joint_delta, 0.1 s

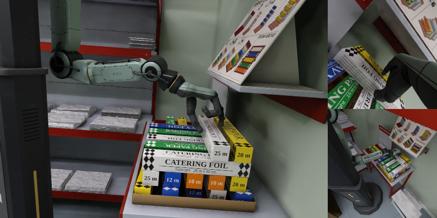R joints 70 -8 107 15 -42 -31, 301 -469 979, 7 -40 -92, 64 -68 35, 34, tips 19 20 149, 20 93 150, 8 53 89, -13 48 80. Torso joints 827. Base. Camera -382 -790 1210, 77 59 -25, 62 -78 7

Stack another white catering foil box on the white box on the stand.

R499499489502512497502t500498500i500502500m500500500r500500500 B500500500
